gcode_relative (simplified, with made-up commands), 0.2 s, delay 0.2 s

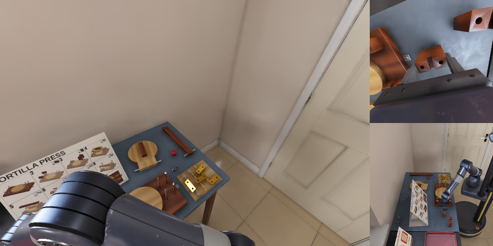R 254 509 877, 0 0 -100, -39 92 0, 70. Base. Camera 24 134 1566, 76 -20 -61, -25 -97 0

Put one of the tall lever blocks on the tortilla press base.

G91 G1 X7.0 Y-13.2 Z20.0 A0.0 B0.0 C0.0 S59.5
